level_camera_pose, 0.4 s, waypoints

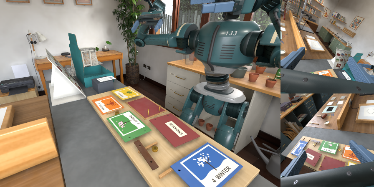R 20 28 770, -39 50 -78, -89 3 46, 110. L 171 -46 498, -100 7 4, 2 -26 97, 110. Base. Camera 423, -1 43 90, 100 1 0
R505507443461550422411503546110 L543489375400507504502474597110 B500500500

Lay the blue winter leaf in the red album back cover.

B534550442
